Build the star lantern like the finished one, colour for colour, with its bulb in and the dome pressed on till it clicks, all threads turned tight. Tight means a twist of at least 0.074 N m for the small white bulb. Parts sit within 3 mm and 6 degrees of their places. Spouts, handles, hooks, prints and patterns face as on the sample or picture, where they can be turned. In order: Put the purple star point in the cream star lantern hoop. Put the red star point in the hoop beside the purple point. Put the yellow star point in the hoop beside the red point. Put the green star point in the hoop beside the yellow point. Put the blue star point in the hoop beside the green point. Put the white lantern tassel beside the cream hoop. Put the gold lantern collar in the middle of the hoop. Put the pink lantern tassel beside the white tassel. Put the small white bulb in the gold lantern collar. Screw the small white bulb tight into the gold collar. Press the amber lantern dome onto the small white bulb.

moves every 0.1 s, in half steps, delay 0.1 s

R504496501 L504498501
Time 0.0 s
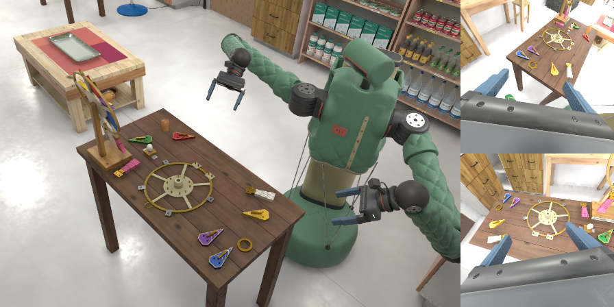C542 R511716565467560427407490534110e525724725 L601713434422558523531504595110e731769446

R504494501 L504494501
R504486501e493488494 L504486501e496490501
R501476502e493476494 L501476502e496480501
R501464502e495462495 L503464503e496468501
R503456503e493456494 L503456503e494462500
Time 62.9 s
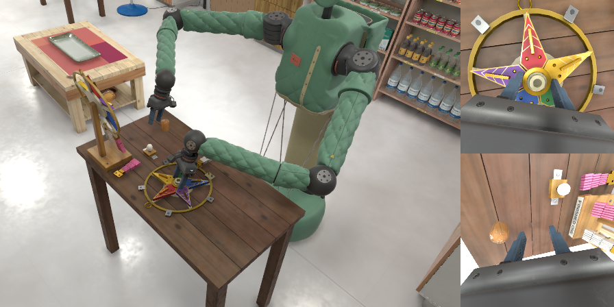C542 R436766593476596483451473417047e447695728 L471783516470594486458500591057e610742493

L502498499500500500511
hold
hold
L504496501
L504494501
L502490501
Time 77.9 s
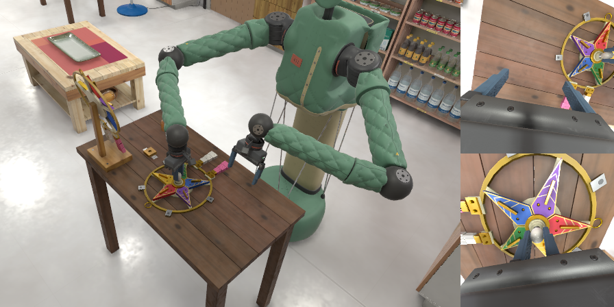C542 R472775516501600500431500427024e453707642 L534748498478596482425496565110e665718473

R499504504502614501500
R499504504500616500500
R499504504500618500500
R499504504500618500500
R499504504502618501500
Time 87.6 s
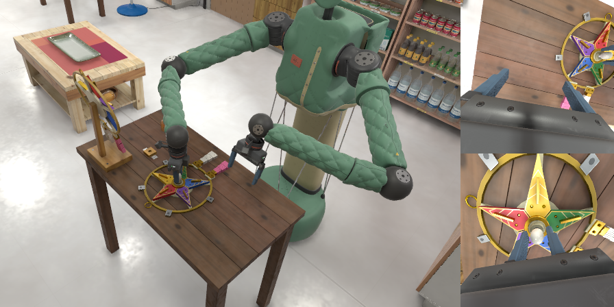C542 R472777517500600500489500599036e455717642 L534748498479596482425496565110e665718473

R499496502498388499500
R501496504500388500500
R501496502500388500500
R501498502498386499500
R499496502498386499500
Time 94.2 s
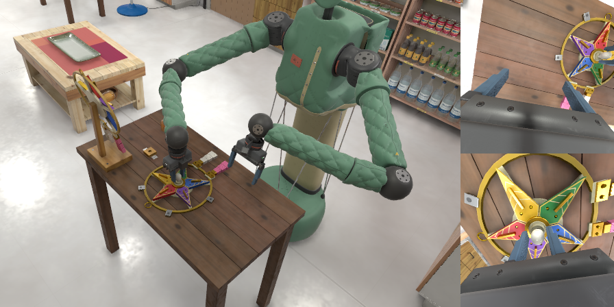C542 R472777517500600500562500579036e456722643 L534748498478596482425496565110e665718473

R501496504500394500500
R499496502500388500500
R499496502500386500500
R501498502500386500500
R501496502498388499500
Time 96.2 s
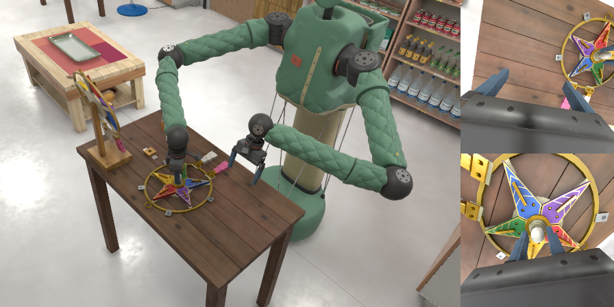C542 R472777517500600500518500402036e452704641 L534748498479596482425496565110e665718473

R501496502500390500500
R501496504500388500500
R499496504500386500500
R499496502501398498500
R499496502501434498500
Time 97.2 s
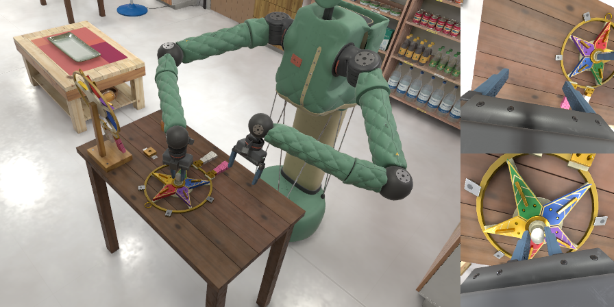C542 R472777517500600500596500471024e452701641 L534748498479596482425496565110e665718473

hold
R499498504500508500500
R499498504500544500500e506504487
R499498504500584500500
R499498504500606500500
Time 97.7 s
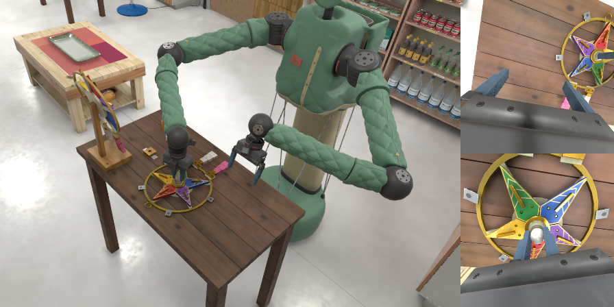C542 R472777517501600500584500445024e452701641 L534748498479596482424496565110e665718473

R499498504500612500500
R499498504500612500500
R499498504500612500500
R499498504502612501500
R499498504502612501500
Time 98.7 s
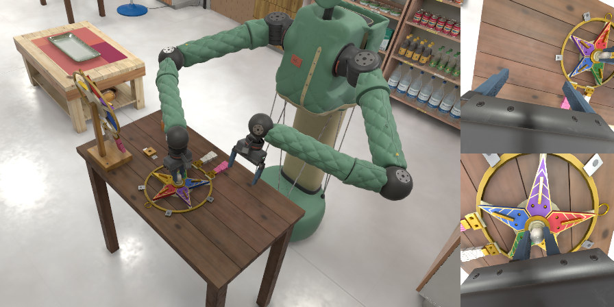C542 R472777517501600500412500453025e453708642 L534748498479596482425496565110e665718473

R499498504502612501500
R499500502500612500500
R499500502500612500497
R498500501499610502500
R498500501499604502500
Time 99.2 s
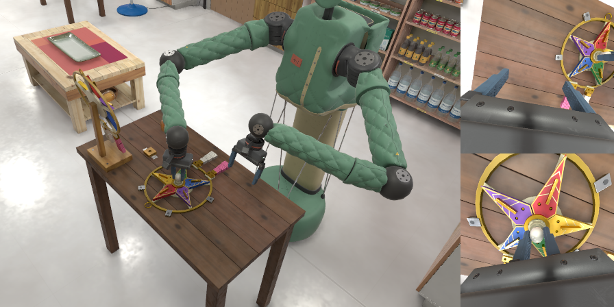C542 R472777517500600500408500538025e454712642 L534748498478596482424496565110e665718473

R498498501500568500500
hold
R498498501500506500500
hold
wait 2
R497498503499546502500
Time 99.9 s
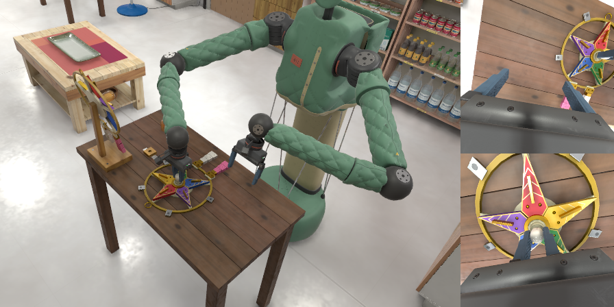C542 R472777517501600500423500564024e454714642 L534748498478596482425496565110e665718473

R497498503499592502500
R497498503500618500500e510518488
R497498503500618500500
R499498504500618500500
R499498504500618500500
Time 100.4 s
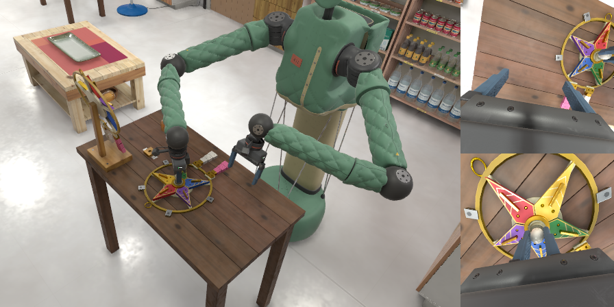C542 R472777516501600500505500600025e455718643 L534748498479596482425496565110e665718473

R499496504502618501500
R499496504502610501500
R501496504502572501500
hold
R501498502500506500500
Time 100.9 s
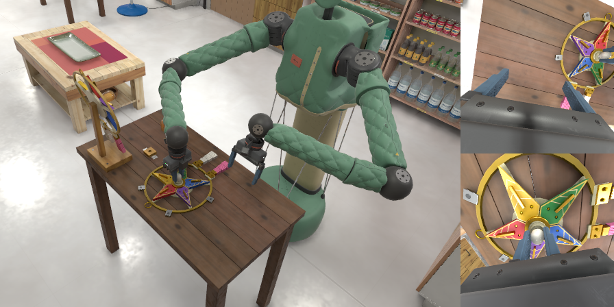C542 R472777517501600500570499572025e456722643 L534748498479596482425496565110e665718473

hold
R501498502500502500517
hold
hold
hold
R499496502
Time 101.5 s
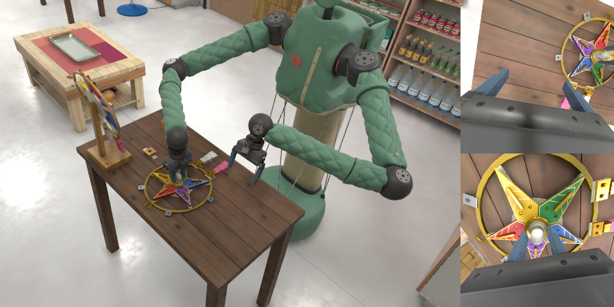C542 R472778517501600500571499571041e456722643 L534748498479596482425496565110e665718473

R499492502
R501486502
R501474504
R498462506498498501500
R494460513495494505500
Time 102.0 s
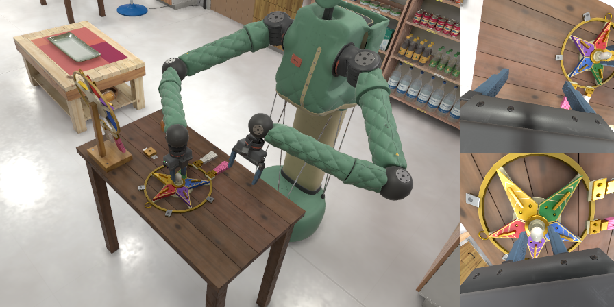C542 R472773517500600500570500571041e456720643 L534748498479596482425496565110e665718473

R491468526492490508527
R484478550487484511500
R477488568484478514500
R470496585483472518500
R470496591482468520500
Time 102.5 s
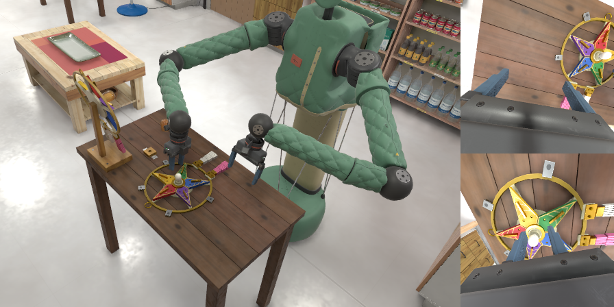C542 R466769532489598485554518582041e449718662 L534748498478596482425496565110e665718473

R472496594486468519500
R471498596493466517500
R471498598500464516500e487480600
R471498596504464514500e489474590
R472496600507464512500
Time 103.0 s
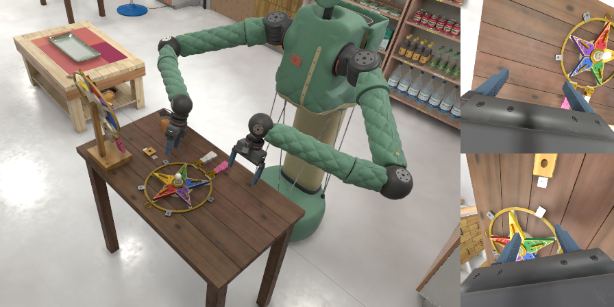C542 R460768554481595477526527593068e445713691 L534748498478596482424496565110e665718473

R475498599509464511500
R475496599512464510500
R475498597514464510500
R475498599516464509500e505470578
R475498599514464508500e510470577
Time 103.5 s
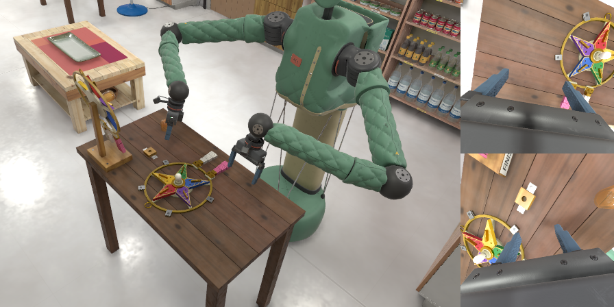C542 R452769582479596481489517598068e445707715 L534748498479596482424496565110e665718473

R474496601514464508500e513472580
R475500603516464509500e517478581
R475498597514464510500e519476574
R476502587512464510500
R482506574509468511500
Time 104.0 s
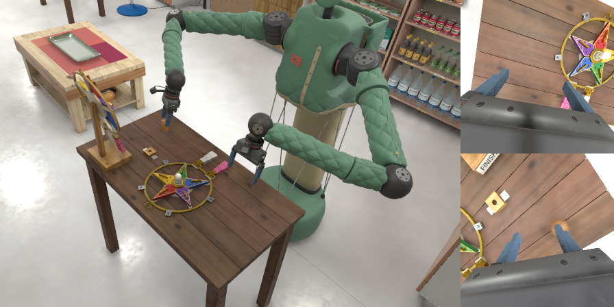C542 R446769605477596485460505591068e451699738 L534748499479596482425496565110e665718473

R487508553506476510500
R494508529502484507500
R498508514501492502500
hold
hold
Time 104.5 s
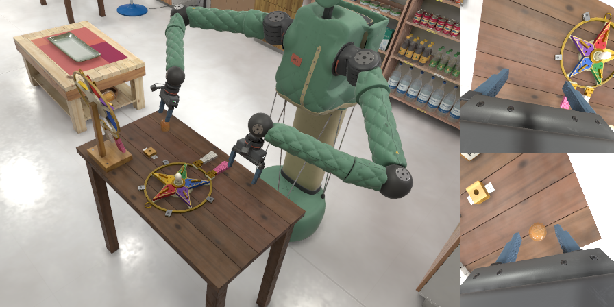C542 R443772613474595484448500586068e454698746 L534748498479596482424496565110e665718473

hold
R502496501
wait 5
R505496497
hold
R505496497
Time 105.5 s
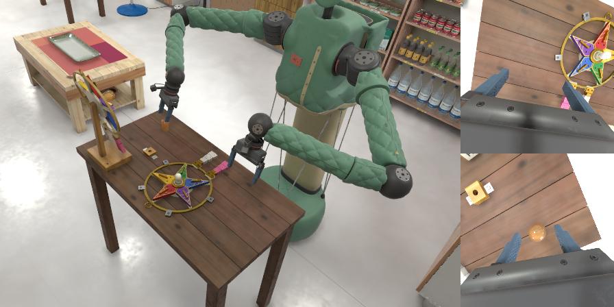C542 R444772612474595484448500586068e453698745 L534748499479596482424496565110e665718473

hold
hold
R504502499
R506508500
R506518500
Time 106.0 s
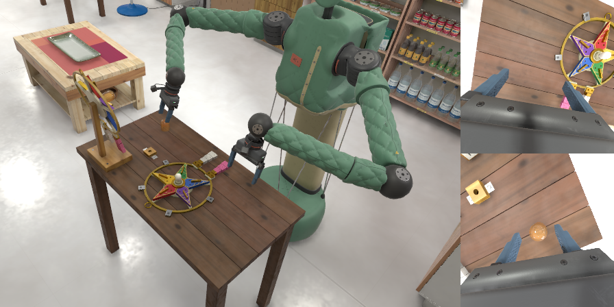C542 R444773612474595484448500586068e453698745 L534748499479596482424496565110e665718473

R504526499
R504530499
R504530499
R502526499
R502522499
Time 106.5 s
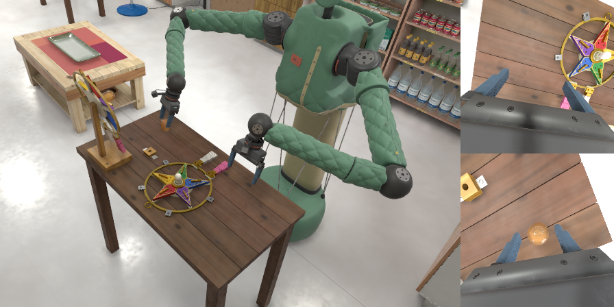C542 R444781612474595484448500586068e453701744 L534748498479596482424496565110e665718473

R502514501
R502508501
R502502501
hold
hold
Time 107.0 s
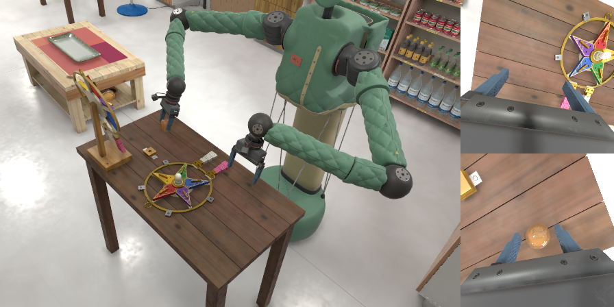C542 R444784612474595484448500586068e453702744 L534748499479596482424496565110e665718473

R502496501500500500469
hold
hold
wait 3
R502496501499500502494
hold
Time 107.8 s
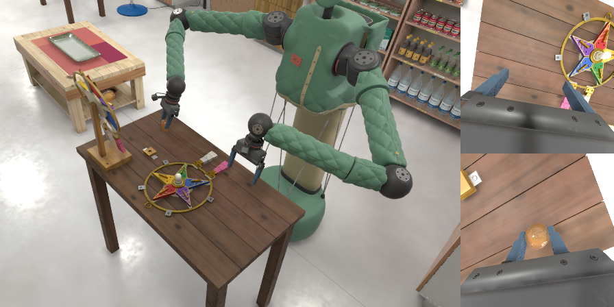C542 R444784612474595484448500586043e453702744 L534748498479596482424496565110e665718473

hold
R504490499
R504484499
R504466493500498500500e492490483
R507448483500496500500
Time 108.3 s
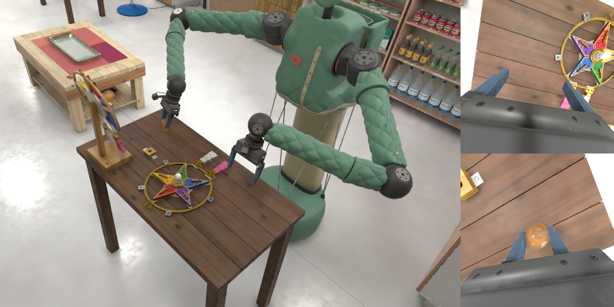C542 R444781611474595484448500585043e453701744 L534748499479596482424496565110e665718473

R512434464500494500500
R519432447500492500500
R522430427500488500500
R527434416500486500500
R527448410500488500500e472500401
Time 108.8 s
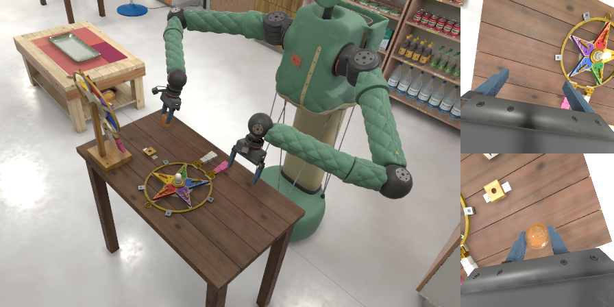C542 R449764596475595482441500581043e448699731 L534748498479596482424496565110e665718473

R527466410500488500500e474500399
R529482411500488500500
R530490409500486500500
R528494412500486500500
R529496411498488501500
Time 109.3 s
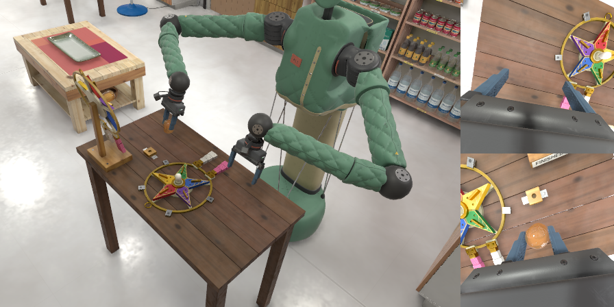C542 R454760575478595480433500574043e443700708 L534748498479596482425496565110e665718473

R528498412498488501500
R527498412500488500500e497506399
R527496410500486500500
R527496412500486500500
R528498414498488499500
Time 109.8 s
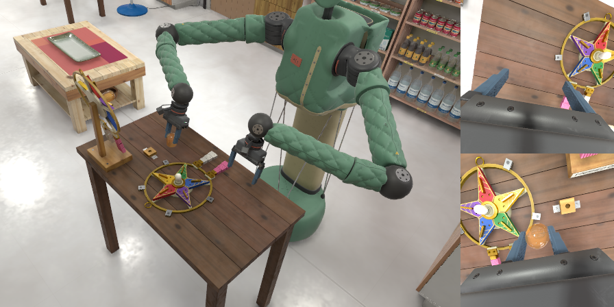C542 R461760552480595478425500566043e443702685 L534748498479596482425496565110e665718473

R526496414498488501500 L501496502
R526496414499488502500
R526496414500488500500
R528498414500488500500
R524500420498488501500e520502414
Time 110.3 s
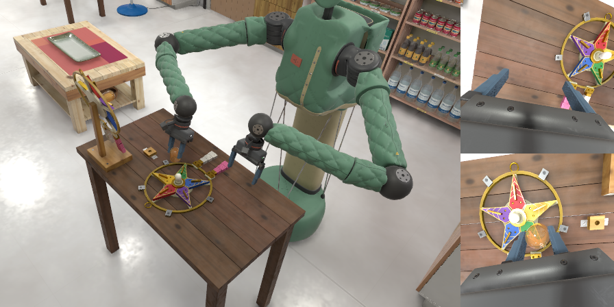C542 R468760529483595476418500557043e446704663 L534748498479596482425496565110e665718473

R520506435498488501500e519506431
R515508454498490499500e517510447
R509510475
R503504490
hold
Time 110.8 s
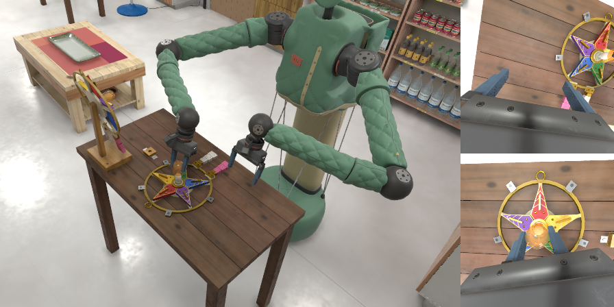C542 R472763515485595474414500551043e449704653 L534748498479596482425496565110e665718473

R501500502
R501498502
hold
hold
hold
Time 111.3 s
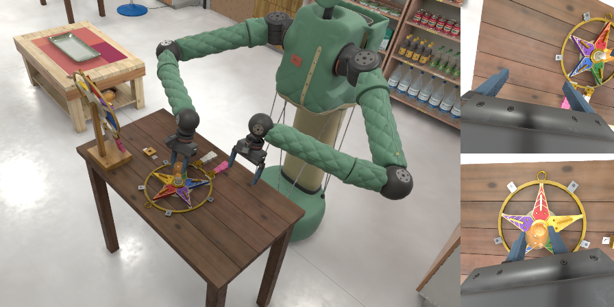C542 R472763515485595474414500551043e449705652 L534748498479596482424496565110e665718473

hold
hold
R498496506
R496496507
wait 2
R501498502
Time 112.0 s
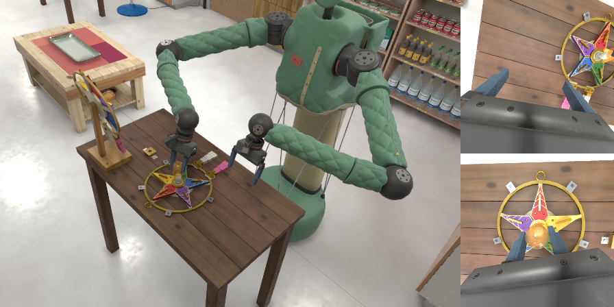C542 R471763516485595474414500551043e448705653 L534748498478596482425496565110e665718473

hold
R501498502500498500500
hold
R499502504
R499504504
R501510504
R501516502
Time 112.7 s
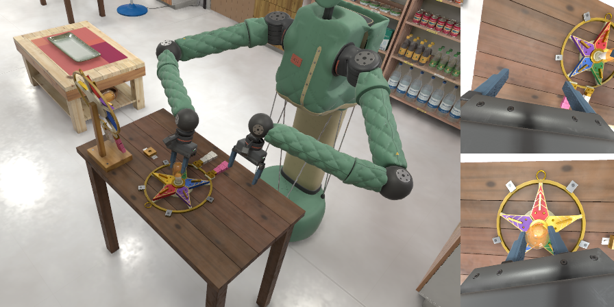C542 R471765516485595474413500550043e449705653 L534748498479596482425496565110e665718473

R501522502
R501528502
R501528502
R501526502
R499518502
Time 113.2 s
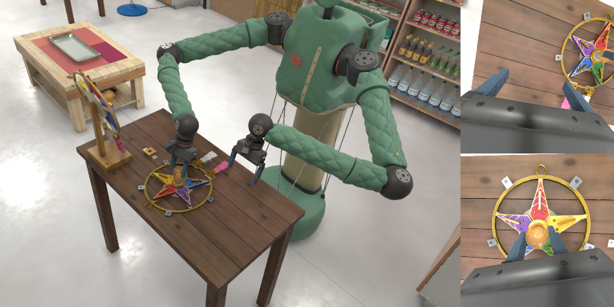C542 R472771516485595474414500550043e449709653 L534748498479596482425496565110e665718473

R499514504
R501508504
R501506502
R501508502
R499508502
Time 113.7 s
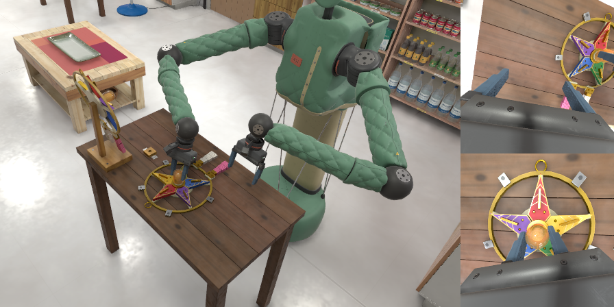C542 R471775516485595474413500550043e450711653 L534748498478596482425496565110e665718473

R499510504
R501512504
R501518504
R499526504
R499532504
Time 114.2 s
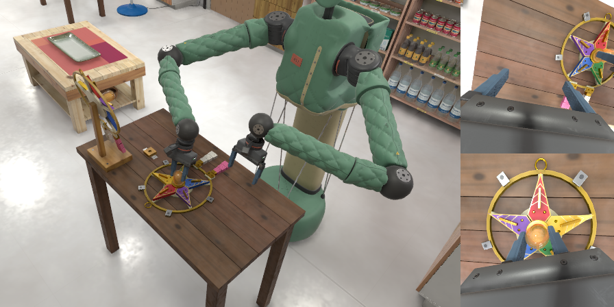C542 R472776516485595473413500550043e450711653 L534748498478596482425496565110e665718473

R499538504
R499542504
R499546504
R499546504
R499548504
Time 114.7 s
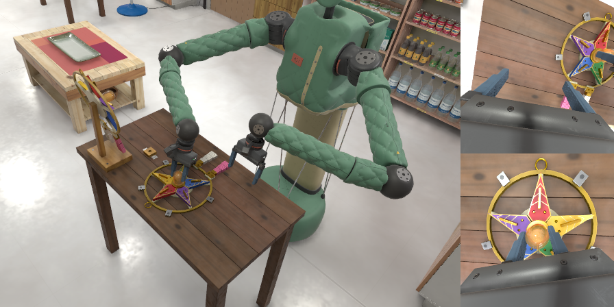C542 R472776516484595473413500550043e450712653 L535748498478596482424495565110e665718473

hold
hold
R499536504
R501522504
R501510504
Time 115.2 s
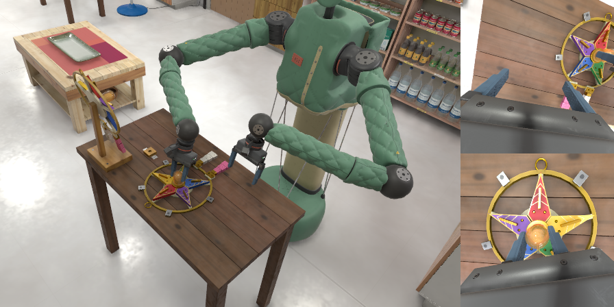C542 R472776515485595473413500550043e450712653 L534749498479596482424496565110e664718473

R501500504
R501496504
R501494504
hold
hold
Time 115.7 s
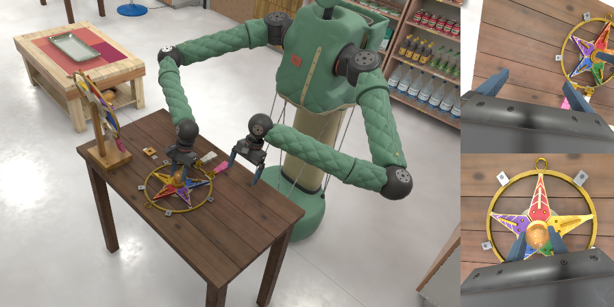C542 R472776515485595473413500550043e450712653 L534748498479596482425496565110e665718473

hold
hold
R501494504502500501517
hold
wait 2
R501496502
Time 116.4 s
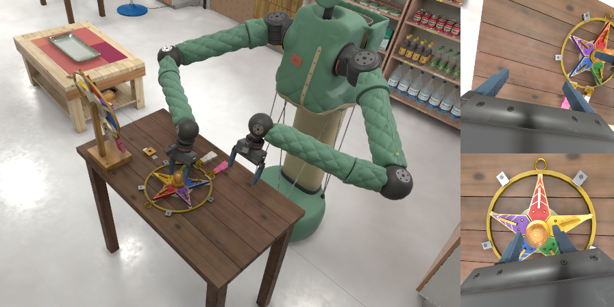C542 R472775516484595474413500550060e450711653 L534748498478596482425496565110e665718473

R499490502
R500476506
R501458513e496482499
R503442528e490474512
R504430547498500501500e485470531
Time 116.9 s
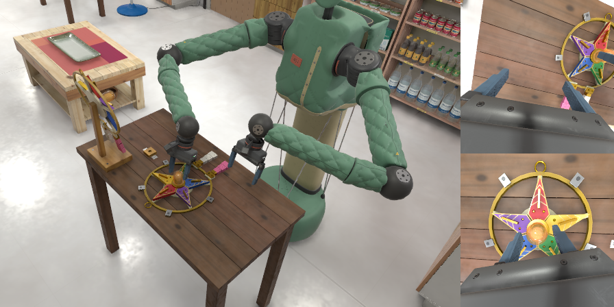C542 R472770517484595474413500550060e448707655 L534748498479596482425496565110e665718473

R505428566498500501540
R507426579499500502540
R507434585502500501540
R508442591504502501540
R508458590504500499527
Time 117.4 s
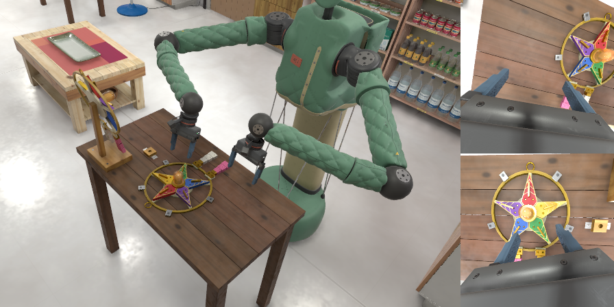C542 R473752535483595473414499550094e443699672 L534748498478596482425496565110e665718473

R509476588504500499500
R508492577504500499500
R506498562
R505498541
R502498521502500501500
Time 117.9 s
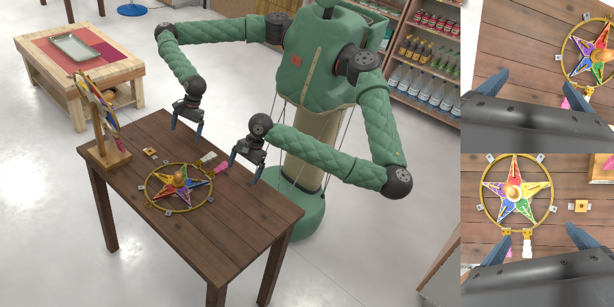C542 R475748554483596476414497550110e442697687 L534748498479596482424496565110e665718473

R502498509
hold
hold
hold
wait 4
R502498501e501500490
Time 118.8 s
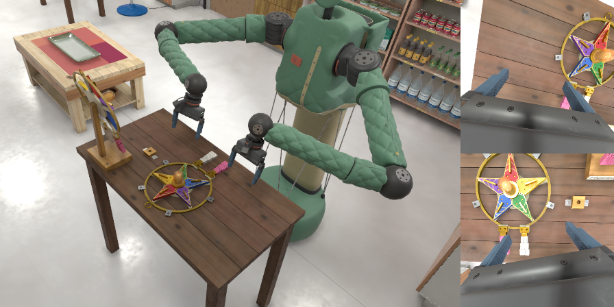C542 R475748556483596477414497550110e442697687 L534748498479596482425496565110e665718473

Re501500490
hold
hold
hold
hold
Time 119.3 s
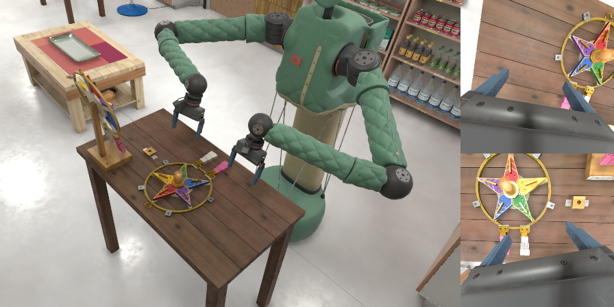C542 R475748555483596477414497550110e442696687 L534748498479596482425496565110e665718473

hold
hold
hold
hold
hold
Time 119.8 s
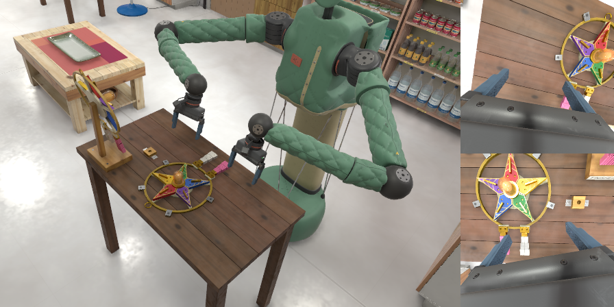C542 R475748555483596477414497550110e442696687 L534748498479596482425496565110e665718473

done
